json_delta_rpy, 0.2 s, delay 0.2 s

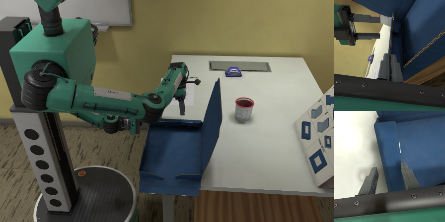R 543 153 93, 14 -34 -93, -2 -94 34, 46. L 399 118 55, 94 33 -10, -1 -27 -96, 2. Base. Camera 590 -1125 1030, -8 80 -59, 100 8 -2

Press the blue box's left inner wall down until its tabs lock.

{"right": {"position": {"x": 0.3, "y": 1.9, "z": -15.2}, "rotation": {"roll": -1.1, "pitch": 0.1, "yaw": 0.0}}, "left": {"grip": 0.00}}
